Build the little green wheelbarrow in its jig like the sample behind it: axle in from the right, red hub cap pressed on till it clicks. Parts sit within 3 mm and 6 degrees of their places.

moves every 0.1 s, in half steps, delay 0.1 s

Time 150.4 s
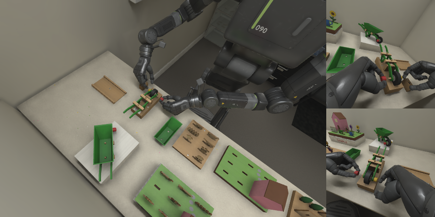C561 R501655365540587470439500421015t515526624i515568626m507543574r490540566l479539559e549604454 L518657344430549552560501580005t516470624i516443626m506456567r490458560l479459554e645627336

hold
L500500497500500500500
hold
hold
hold
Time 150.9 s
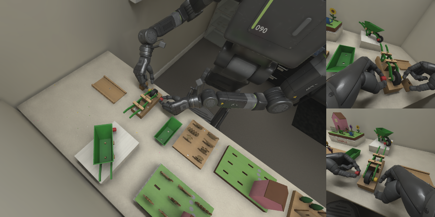C561 R501655365540587470439500421015t515526624i515568626m507543574r490540566l479539559e549604454 L518657344430549552560500580005t516470624i516443626m506456567r490458559l479459554e645626335

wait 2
R505498496 L499496498500504500500
R510498493 L496496498499508498500
R511498492 L494498499498512497500t500494499
R508498491 L494500499496512495500
R505498494
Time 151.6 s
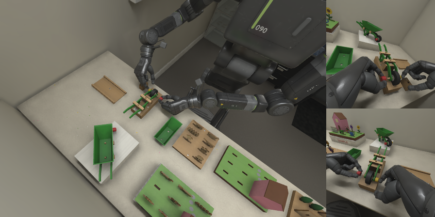C561 R502655365539587470439500421015t515526624i515568626m507543574r490540566l479539559e550604454 L517657344434550556564500577005t516470625i516443626m506456567r490458559l479459554e643625328

L497498500
L497498502
L494498505
L492500506
L489500506
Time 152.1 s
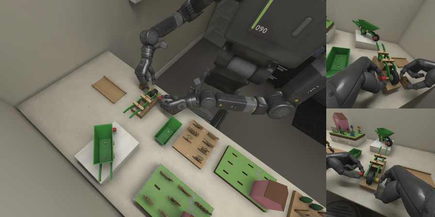C561 R503655364540587470439500421015t515526624i515568626m507543574r490540566l479539559e550604454 L516657345435552556566500575005t516470625i516443626m506456567r490458559l479459554e641625328

L489498506e486498498
L489498506e488498497
L494498502t499494498e491500502
L497498502e495500506
Ri500500499 Le497500502
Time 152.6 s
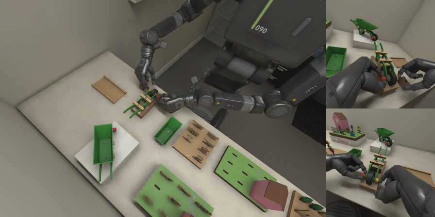C561 R502655364540587470439500421014t515526624i515568626m507543574r490540566l479539559e550604454 L514657347435552556566500575005t515469624i516443625m506456567r490458559l479459554e639625329

hold
hold
hold
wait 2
L500500497499500498500t501496499i501504499
Ri500499501 L500498497496500495500t500499500i500501500
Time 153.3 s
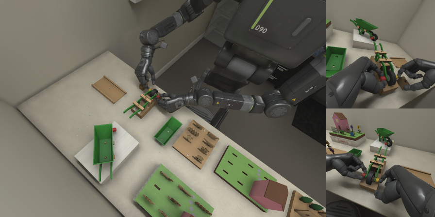C561 R502655364540587470439500421015t515526624i515568625m507543574r490540566l479539559e550604454 L514657347435552556566500575005t515469624i516443625m506456567r490458559l479459554e638625329

Lt500501500i500499500
L499498498498500497500t500501500i500499500
L499498498498500497500t500502500i500498500
Ri500500499 L500498497496500495500t500502500i500497500
L510496490494500492500t500505500i499493500m500500501r500500501l500500501
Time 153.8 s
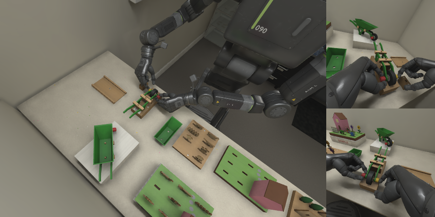C561 R503655364540587470439500421014t515526624i515567626m507543574r490540566l479539559e550604454 L514657347437556555566500575008t515471624i516441626m506456567r490458559l479459554e638624328

L519496486490498487500t500504500i499492500m500501503r500501503l500500502
L525494486483496480500t500501500m500501504r500501505
L526494495479496476500l500500502
L520490507477496473500m500500502e484496502
L513490518478496471500m500500502r500500502l500500502e469492496
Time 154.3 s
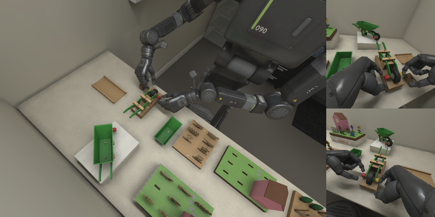C561 R503655364540587470439500421014t515526624i515567625m507543574r490540566l479539559e550604454 L519656345446571545564500577014t515474624i515433626m506457571r491459564l478459557e638624327

L508490521477496473500e457488490
R500500497 L510492520478496474500m500499502l500501501e454486489
L508494511485496484500l501501501e468490494
hold
hold
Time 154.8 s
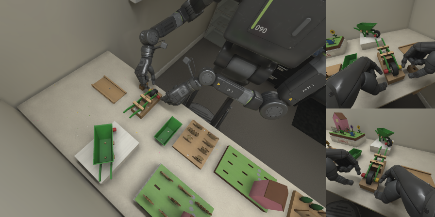C561 R502655364540587470439500421014t515526624i515567625m507543574r490540566l479539559e550604454 L521655349460586530561501579015t515474624i515433626m506457574r491459566l479460559e630622325

L500498497
hold
L497498500
R498498501499500498500 L494500502500502497500e487494492
L494500505e482490486
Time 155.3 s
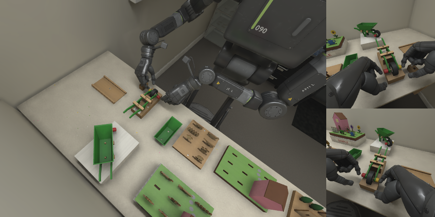C561 R502655364540586469439500421014t515526624i515567625m507543574r490540566l479539559e550604454 L521655350460587531561500579015t515474624i515433626m506456574r491459566l479460559e629622325

R500498497 L492498503e482490486
R507498492 L494498505e484492489
R510498490 L494498505e484492489
R513498490 L494496509e484490492
R514498489i500501501 L491494512e482490493
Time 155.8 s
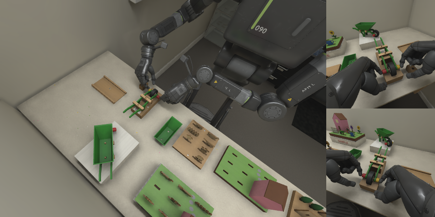C561 R503655364539587469438500421014t515526624i515567625m507543574r490540566l479539559e551604454 L520655350461587530561500579015t515474624i515432626m507456574r491459566l479460559e626619321

R516498488 L490494513e483492498
R518500487 L488494514e484494502
R519500486499496498500i501500500 L488492517
Ri501499500
hold
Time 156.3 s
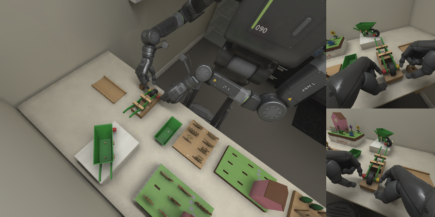C561 R503655364538587469438499422015t515526624i514569625m507543574r490540566l479539559e552604454 L520655351462588528560500580015t515474624i514432626m507456574r491459566l479460559e624618321

Li501501499
hold
hold
Ri502498500 L488492514
R513502490 L492494509
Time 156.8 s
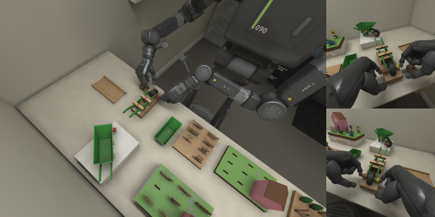C561 R503655364537587469437499422015t515526624i514568625m507543574r490540566l479539559e552604454 L520655351462588528560500580015t515474624i515432625m507456574r491459566l479460559e624618321

R508502494 L495494504i502502501
R502502496i502498500 L500496500
R499500498 L504498495
R496498501 L505500494
R495498504 L506500491
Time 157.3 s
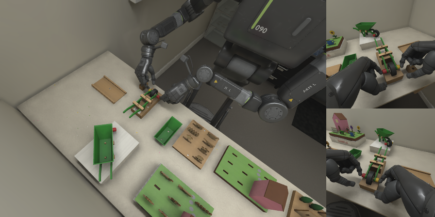C561 R502655364539587469439500421014t515526624i516567625m507543574r490540566l479539559e550604454 L520655350461587530561500579015t515474624i516433626m506456574r491459566l479460559e626618319

R494498505 L501502484504500505500
R494500502i499501500 L492502479505500506500i499499500
L483504480506500508500
R499498498i499501500 L478502484505500506500i499499500
L478502494504500505500
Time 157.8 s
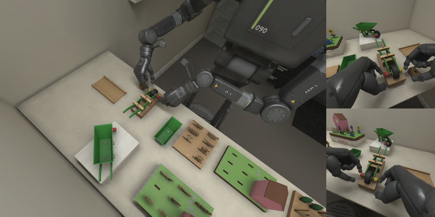C561 R501655365540586469439500421014t515526624i516567625m507543574r490540566l479539559e549603454 L517656347457584533561500579015t515474624i516433626m506456574r491459566l479460559e626618318

L478500501502500503500e482494503
L485500506
L492500503
hold
hold
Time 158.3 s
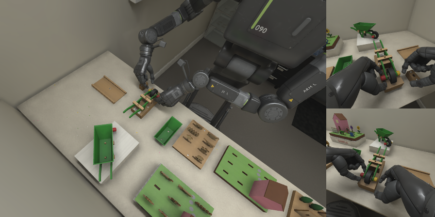C561 R501655365540586469439500421014t515526624i515567625m507543574r490540566l479539559e549603455 L514656348456583534561500579015t515474624i515433626m506456574r491459566l479460559e624618319

L500498497
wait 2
Lt500495500i500505500
L499498498
Lt500495500i500506500
Lt500496500i500506500
Lt500496500i500506500
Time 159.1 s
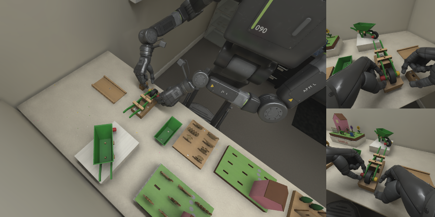C561 R501655365540586469439500421014t515526624i515567625m507543574r490540566l479539559e549603455 L514656348456583534561500579006t515468624i515439626m506456574r491459566l479460559e623617319

Lt500496500i501506500
L503498498t500497499i501504498
L505498496t500493498i501508497m500500498r499500498l500500499
L505500494t501488496i502512495m500500497r499500497l500500497
L505500494i502511496m500500497
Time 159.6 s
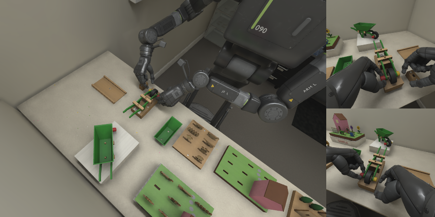C561 R501655365540586469439500421014t515526624i515567625m507543574r490540566l479539559e549603455 L514656347456583534561500579003t515467624i516442625m507456572r490459564l479460558e624618319

Lt501488496i502512496m500500497r500500497l501500498
Lm500500497r500500497l501499498
Lm500500497l500500498
Lm500500497r500500497l500500498
hold
L499498498t500494498i501506498m500500499r500500499
L496498501t499500500i500501500m500500502r500500501l500500501
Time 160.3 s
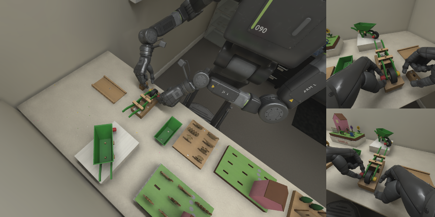C561 R501655365540586469439500421014t515526624i515567625m507543574r490540566l479539559e549603455 L514656347456583534561500579003t516467624i516442625m507456567r490460559l479460554e624618319

L495498504t500501500i500499500
Lt500501500i500498500m500500501r500500501
Lt501502500i500498500
Lt500502500i499497500
Lt500506500i499493500m500500502r500500502l500500502
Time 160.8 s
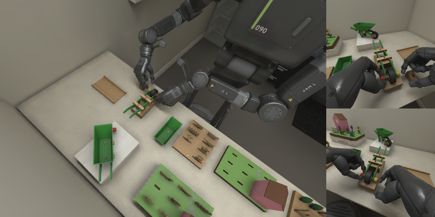C561 R501655365540586469439500421014t515526624i515567625m507543574r490540566l479539559e549603455 L514656348456583534561500579007t516470624i516439626m507456569r490460561l478460555e623618319

Lt499504500r500499503
Lm500500502r500499503
Rt500497500i500503500 L502498496m499500502r500500502l500500502
R497492500t500491500i500509500 L507496492m499500502r500500502
R494484499500498503500t500486500i500514500 L515492484m500500502e511498482
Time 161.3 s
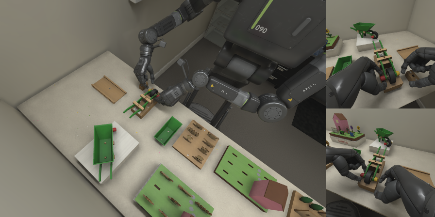C561 R501655365540586469439500421017t515524624i515569625m507543574r490540566l479539559e549603455 L514656348456583534561500579015t515474624i515433626m506456572r490459564l478460557e624618319

R495470494500492507500t500484500i500516500 L529480468m500500502r500500501l501500501e520494460
R501458484500486513500t500483500i500517500 L544468452500498500500e535492446
R507450472499480518500t500483500i500517500 L556454438500494500500e548492444
R514452462497476522500t500484499i500514499 L560444427500492500500r500500501l500501501e553490445
R518460454497472525500i500509499 L561438421500490500500e555486446
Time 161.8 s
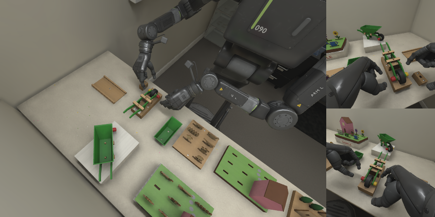C561 R501646363534590473448493415057t515499625i515596626m507543574r490540566l479539559e545601456 L523649338455583533559500581015t515474624i515432626m506456574r490460566l479460559e633616307

R521468449497470525500t500495500 L562436420502490499500e555482446
R523478450497470525500i500501500 L559436423502490499500e553480450
R523484450497472525500 L558436421500490500500e553476450
R523486450498472527500 L558436421500490500500e554472452
R523488450498472527500 L558440424500490500500e552470456
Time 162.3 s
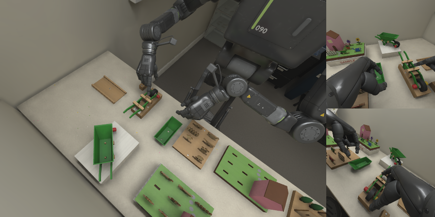C561 R506640351519595476474482405067t515491624i515602625m507543574r490540566l479539559e537603452 L539633318452583529552500586015t515474624i515432626m506456574r490460566l478461559e648610294

R524492452498470527500 L549448435500492500500e545472463
R522496453497470525500 L540458447500494500500e537476469
R521498454497472525500 L526472465
R521500454495472526500 L516482478500498500500
R523502455495472526500 L506492491
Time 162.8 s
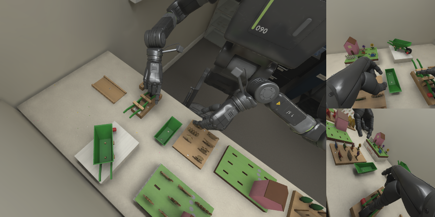C561 R510639339503597477504477403067t515491624i515602625m507543574r490540566l479539559e529606446 L549622305451583526547500588015t515474624i515432626m506456574r490460566l478461559e656605287

R522504456497472525500
R523506455498470527500 L500500497
R522506456498470527500
R523508455497472525500
R523508455497472525500
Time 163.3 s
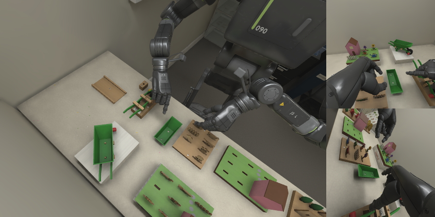C561 R515641328487595473533478408067t515491624i515602625m507543574r490540566l479539559e522608437 L549621304451583526547500588015t515474624i515432626m506456574r490460566l478461559e656605287

R523510455498470527500e483516458
R523512455498470527500e485516456
R525516453497472525500
R524520452497472525500
R524524452497472525500
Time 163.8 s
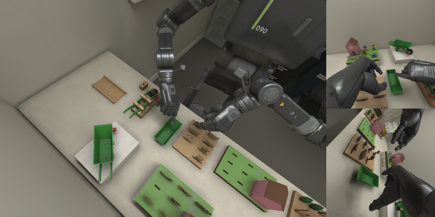C561 R520644317473590465559487420067t515491624i515602625m507543574r490540566l479539559e518612426 L549622304451583526547500588015t515474624i515432626m506456574r490460566l478461559e656605287

R524526452497472525500
R521530459497474522500
R517530467497478520500
R512526479500486513500
R506516488499492506500
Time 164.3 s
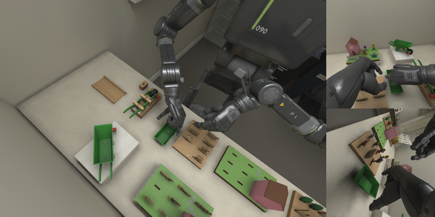C561 R525651306465583456576499436067t515491624i515602625m507543574r490540566l479539559e516615417 L549622304451583526547500588015t515474624i515432626m506456574r490460566l478461559e656605287

R504508495
hold
R502498499498500501500
R500498500
hold
